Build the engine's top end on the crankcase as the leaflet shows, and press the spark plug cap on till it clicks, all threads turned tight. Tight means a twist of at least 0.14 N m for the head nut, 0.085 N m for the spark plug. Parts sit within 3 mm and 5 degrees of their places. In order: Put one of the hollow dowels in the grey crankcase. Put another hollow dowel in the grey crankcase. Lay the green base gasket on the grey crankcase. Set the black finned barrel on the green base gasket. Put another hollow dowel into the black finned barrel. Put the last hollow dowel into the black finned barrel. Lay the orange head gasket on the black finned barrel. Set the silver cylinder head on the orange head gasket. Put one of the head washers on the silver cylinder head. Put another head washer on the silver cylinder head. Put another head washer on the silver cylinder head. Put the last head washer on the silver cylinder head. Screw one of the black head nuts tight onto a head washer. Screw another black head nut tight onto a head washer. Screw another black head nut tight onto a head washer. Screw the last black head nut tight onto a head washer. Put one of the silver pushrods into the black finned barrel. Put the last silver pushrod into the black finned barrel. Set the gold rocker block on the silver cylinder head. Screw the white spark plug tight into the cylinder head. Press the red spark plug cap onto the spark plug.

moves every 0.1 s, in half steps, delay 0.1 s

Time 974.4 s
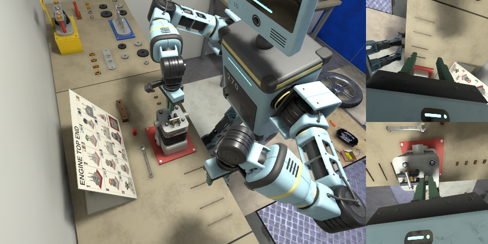C554 R497680393501600501466500594009e483617468 L537668315500600500409500460050e603638285

R499502498500620502500
R498502500502620500500
R498502500502618500500
R498502500502610500500e514470495
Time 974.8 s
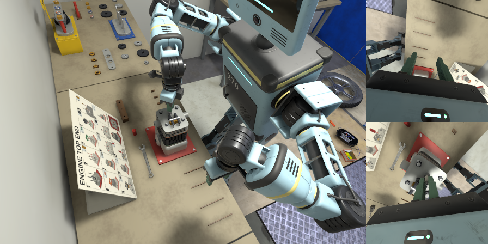C554 R497680393501600500551500586009e486611468 L537668314500600500409500460050e603638285

R498502500502568500500
R498502500501526502500
hold
hold
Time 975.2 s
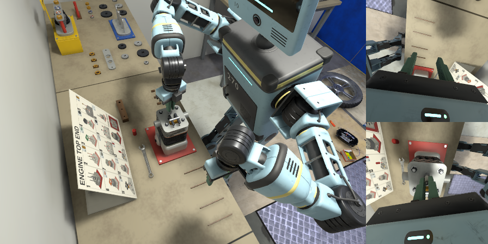C554 R496680392500600500576500566009e487608467 L537668315500600500409500460050e603638285

R500500500500500500500
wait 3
R500500500500500500510
R500500500500500500507
hold
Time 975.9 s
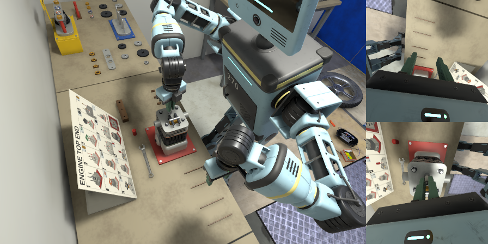C554 R496680392500600500576500565016e487608467 L537668314500600500409500460050e603638285

hold
R500500500500496500500
R500500500500466500500
R500502500500428500500
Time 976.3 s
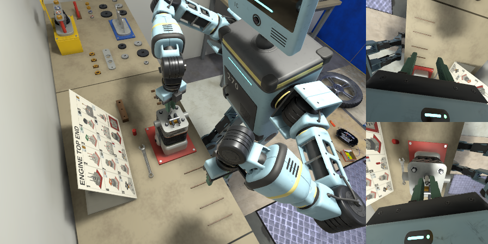C554 R496680393500600500573500568016e487609467 L537668314500600500409500460050e603638285

R500502500500402500500
R500500502500388500500
R500500502500382500500e491520502
R500500500500380500500
